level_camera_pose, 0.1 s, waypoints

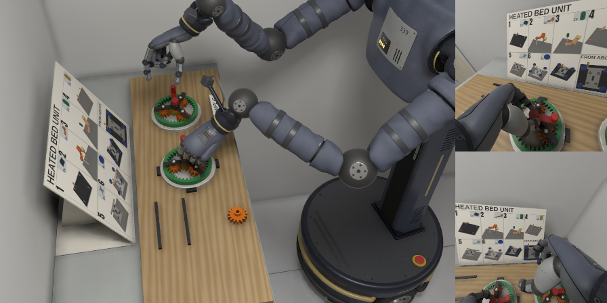R -173 835 1034, -11 89 -45, -97 0 24, 38, tips 15 10 124, 15 82 126, 6 44 74, -10 40 66, -21 39 59. L -119 1009 937, -34 89 31, 68 0 74, 9, tips 16 -29 124, 15 -61 125, 7 -45 63, -10 -42 56, -22 -41 52. Camera 1096, -1 73 68, 100 1 0
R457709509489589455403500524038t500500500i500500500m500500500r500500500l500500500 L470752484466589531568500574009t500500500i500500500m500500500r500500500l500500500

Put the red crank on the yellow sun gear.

R457709509489588454403500524037 L470754484466589531567500574000t500487496i502512496r501501500l501501501
